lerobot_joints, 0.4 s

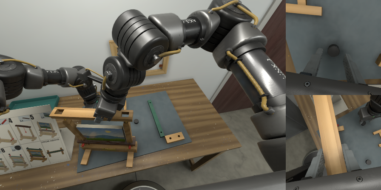R joints 103 3 -81 122 -69 -4 132, 373 101 343, 9 49 -87, 98 -18 0, 36. L joints 91 17 -127 77 -54 9 -127, 582 205 62, 0 0 -100, -99 17 0, 45. Torso joints 783. Base. Camera 128 -11 697, 66 -9 -75, -14 -99 0
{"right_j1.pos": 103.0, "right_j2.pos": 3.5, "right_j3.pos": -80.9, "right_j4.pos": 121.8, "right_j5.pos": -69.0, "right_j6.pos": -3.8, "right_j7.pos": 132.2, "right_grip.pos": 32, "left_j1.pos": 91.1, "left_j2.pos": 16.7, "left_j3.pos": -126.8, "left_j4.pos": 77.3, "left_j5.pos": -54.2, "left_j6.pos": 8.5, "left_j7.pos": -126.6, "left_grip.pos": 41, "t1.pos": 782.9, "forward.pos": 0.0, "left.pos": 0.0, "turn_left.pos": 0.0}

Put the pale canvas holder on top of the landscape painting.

{"right_j1.pos": 98.5, "right_j2.pos": 3.1, "right_j3.pos": -83.7, "right_j4.pos": 121.6, "right_j5.pos": -68.0, "right_j6.pos": -8.1, "right_j7.pos": 129.6, "right_grip.pos": 25, "left_j1.pos": 91.1, "left_j2.pos": 16.8, "left_j3.pos": -126.7, "left_j4.pos": 77.5, "left_j5.pos": -54.2, "left_j6.pos": 8.4, "left_j7.pos": -126.5, "left_grip.pos": 41, "t1.pos": 783.0, "forward.pos": 0.1, "left.pos": 0.0, "turn_left.pos": 0.0}
